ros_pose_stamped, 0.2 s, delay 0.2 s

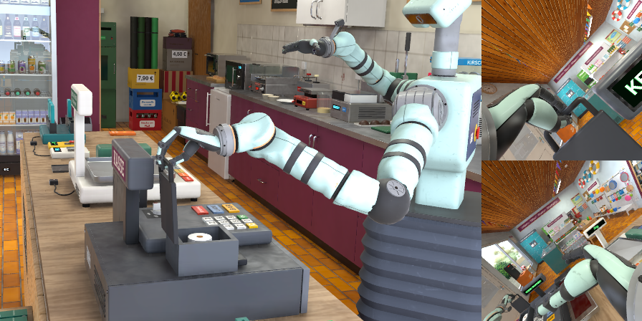R 426 -92 531, -16 98 -12, 99 15 -5, 81, tips 13 -10 103, 18 89 104, 3 90 105. L 416 693 324, 52 50 -70, -49 -49 -72, 0, tips 13 -32 104, 18 -42 105, 4 -41 103. Camera -237 1742 595, 41 -89 -21, -90 -43 4
right_pose: {position: {x: 0.4258, y: -0.0925, z: 0.5315}, orientation: {x: -0.499, y: -0.559, z: -0.417, w: 0.515}}
right_gripper: {position: 0.0806}
right_thumb: {thumb_x: 0.0126, thumb_y: -0.0103, thumb_z: 0.1033}
right_index: {index_x: 0.0178, index_y: 0.0890, index_z: 0.1043}
right_middle: {middle_x: 0.0034, middle_y: 0.0896, middle_z: 0.1053}
left_pose: {position: {x: 0.4163, y: 0.6932, z: 0.3243}, orientation: {x: -0.850, y: 0.356, z: -0.155, w: 0.357}}
left_gripper: {position: 0.0000}
left_thumb: {thumb_x: 0.0129, thumb_y: -0.0325, thumb_z: 0.1039}
left_index: {index_x: 0.0175, index_y: -0.0416, index_z: 0.1046}
left_middle: {middle_x: 0.0035, middle_y: -0.0415, middle_z: 0.1032}

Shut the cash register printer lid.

right_pose: {position: {x: 0.4252, y: -0.0930, z: 0.5316}, orientation: {x: -0.499, y: -0.559, z: -0.417, w: 0.515}}
left_pose: {position: {x: 0.3972, y: 0.6754, z: 0.3269}, orientation: {x: -0.849, y: 0.356, z: -0.154, w: 0.359}}
left_thumb: {thumb_x: 0.0140, thumb_y: -0.0468, thumb_z: 0.0984}
left_index: {index_x: 0.0167, index_y: -0.0335, index_z: 0.1011}
left_middle: {middle_x: 0.0036, middle_y: -0.0415, middle_z: 0.1032}
